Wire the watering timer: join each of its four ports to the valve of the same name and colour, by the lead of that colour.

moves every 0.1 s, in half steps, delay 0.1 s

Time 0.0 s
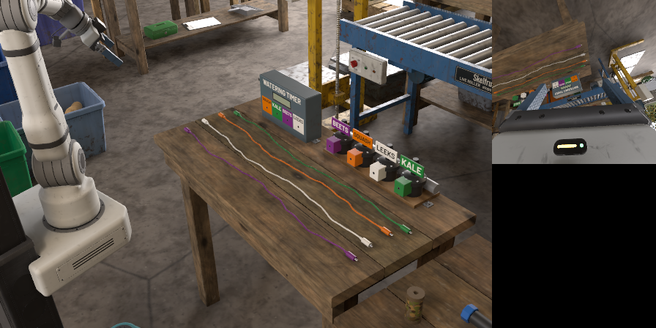C534 R396660653549580533464484592110e373589543

hold
B503500495
B511500483
B521499464
R507502503 B530499445
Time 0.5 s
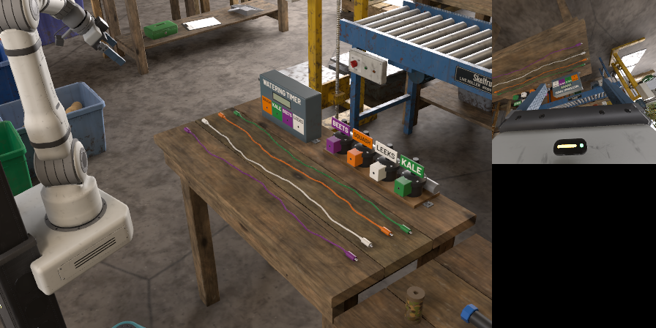C534 R406660655551580531468484593110e377589546

B537499429
R502500501 B542498415
B544497405
R506502500 B541498404
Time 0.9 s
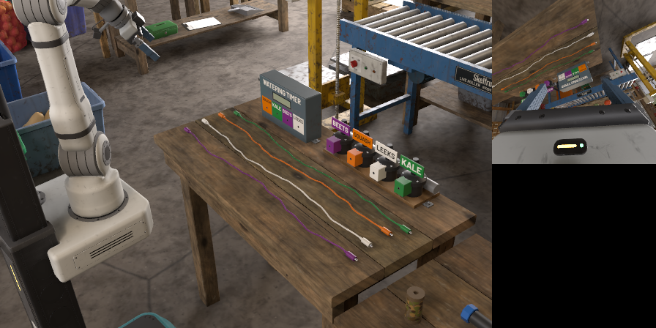C534 R440660659555581522484484597110e391589555

B536497407
B530494422
B520494443
R494498500 B509493465
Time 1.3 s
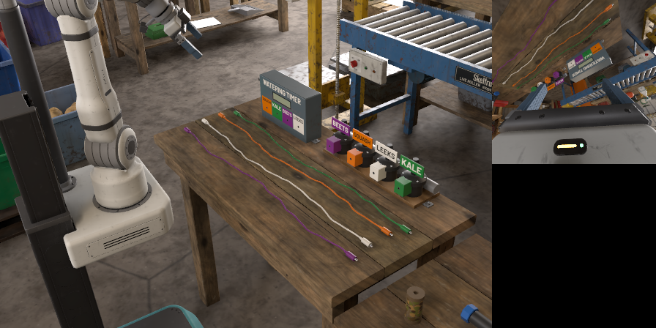C534 R466660655558581513501484599110e402589562

hold
R494498498
hold
hold
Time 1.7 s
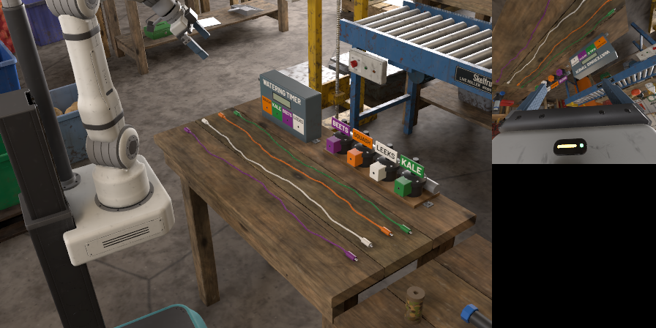C534 R466660655558580512502484599110e402589562

hold
hold
hold
B500500500
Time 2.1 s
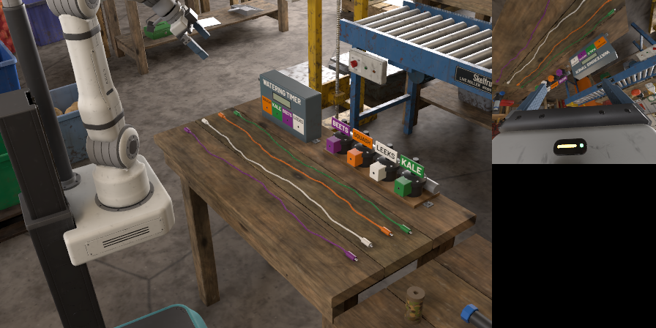C534 R466660655558580512502484599110e403589562

R500502500
R498510500e500510500
R500522500e500522500
R502530500e500532500
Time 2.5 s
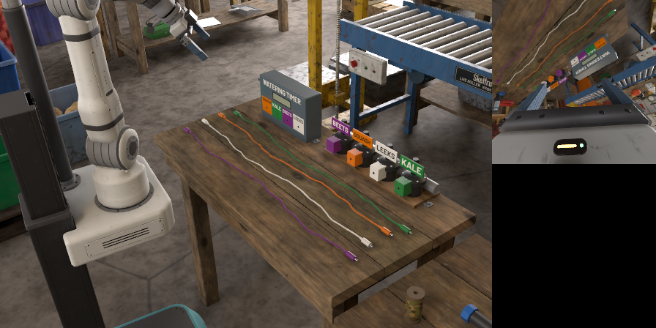C534 R465663655558580512502484599110e402591562

R500536500e500538500
R500546500e500542502
R500552500e500542502
R500548500e500542502
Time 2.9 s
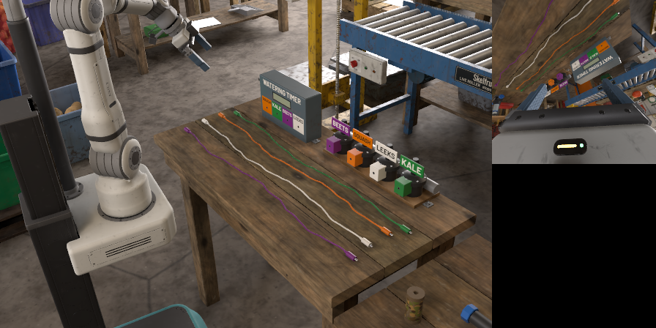C534 R466674655558580512502484599110e403599563

R500542500e500542500
R500538500e500542498
R500540500e500542498
R500542500e500542500
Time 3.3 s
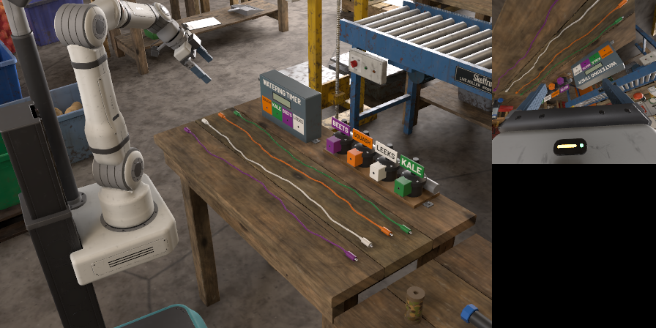C534 R466682655558580512502484599110e403609563

R500542500e500542500
R500540500e500542500
R500540500e500542500
R500542500e500542500
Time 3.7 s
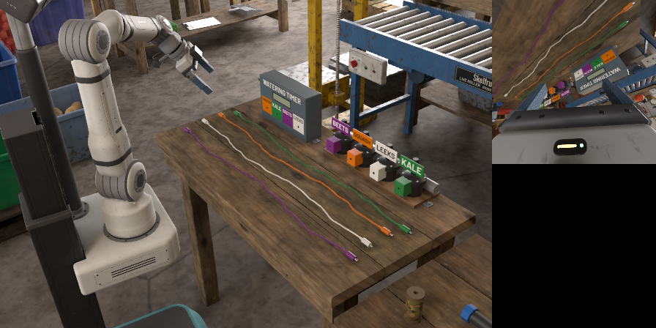C534 R466691655558580512502484599110e403618563

R500540500e500542500
R500540500e500542500
R500542500e500542500
R500542500e500542500
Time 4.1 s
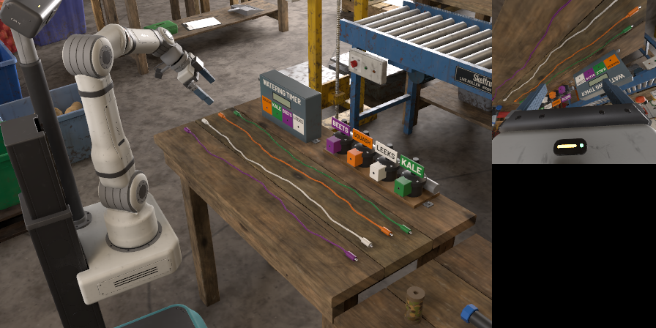C534 R466700655558580512502484599110e403627563

R500542500e500542500
R500540500e500542500
R500542500e500542500
R500540500e500542498
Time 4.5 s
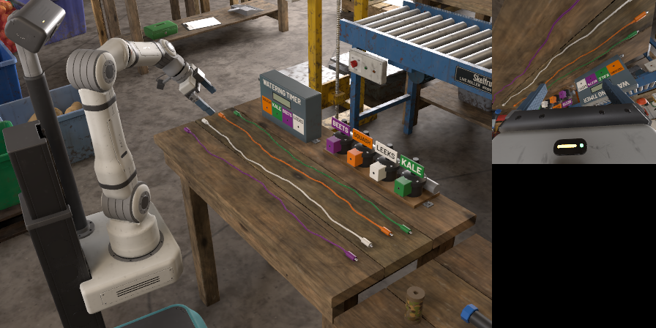C534 R466709655558580512502484599110e403636563

R500542500e500542500
R500540500e500542500
R500536500e500542498
R500524500e498538496
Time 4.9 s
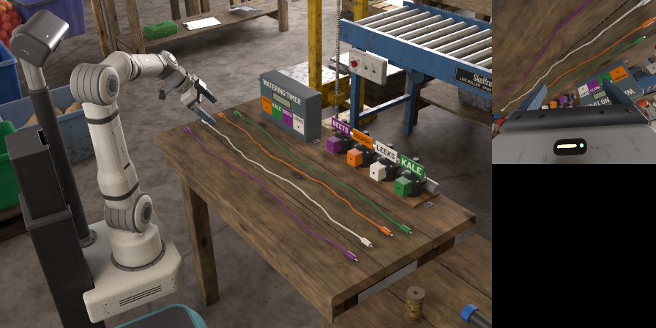C534 R466718655558580512502484599110e403646563

R500514498e498524496
hold
R500502500
hold
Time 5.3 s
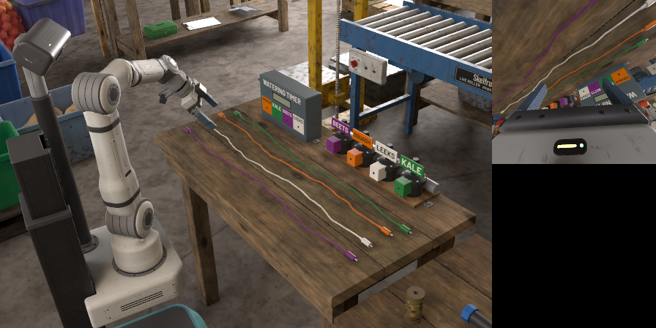C534 R466720655558580512502484599110e402649562

hold
hold
R504510502502506508460
R508520504504514516460
R512530512504522524460
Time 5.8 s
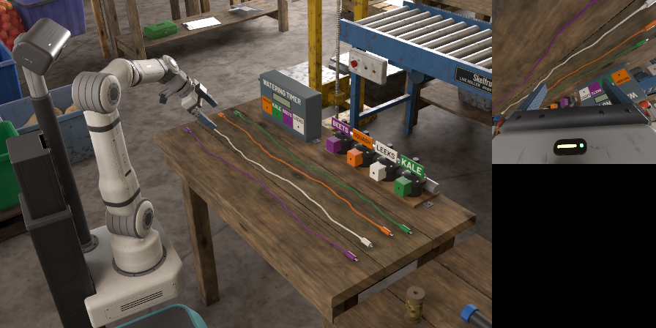C534 R467722655554584510508483598109e403649565

R510538518506528532500
R512544532510532540460
R512544544514534544460
R513540558518536546460
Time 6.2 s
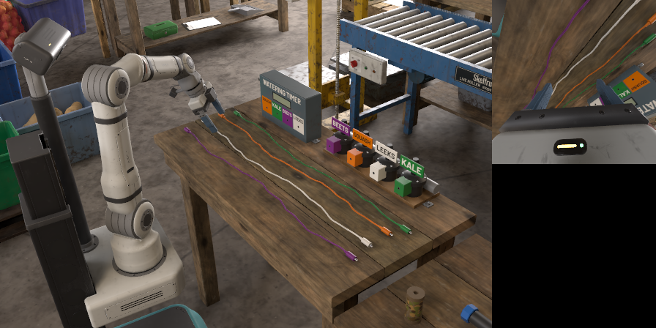C534 R469731662530595507536482592073e410649578

R511536570520534546463
R513530582522532546500
R515526592525532548500
R521520600528530546500
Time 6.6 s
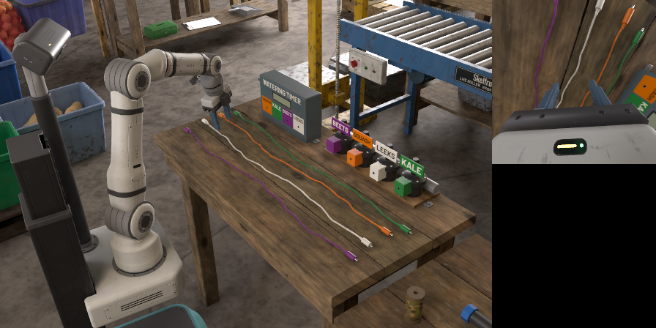C534 R471737676503599517560485578049e422654594

R525514608530530546500
R529510612532528546500
R533506612532526544500
R531504594528520534500
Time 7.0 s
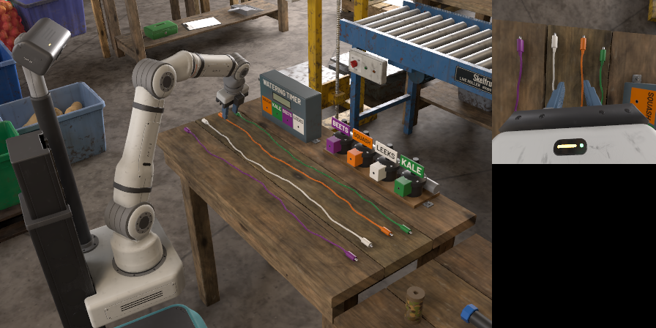C534 R478740703474586543581496558036e438664608

R525502570522516524500
R520504540512510514500
R514506516
R506506504
